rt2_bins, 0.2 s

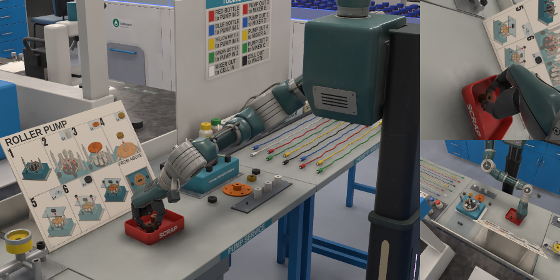R 440 275 33, 13 -22 -97, 87 49 0, 6, tips 15 32 124, 16 61 125, 6 45 63, -10 42 56, -22 42 51. Base. Camera -528 1342 768, 55 -76 -33, -81 -59 0

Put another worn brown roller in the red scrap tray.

0 128 128 128 128 128 128 255 127 120 130 127 134 130 128 128 128 128 128 128 128 128 128 128 128 128
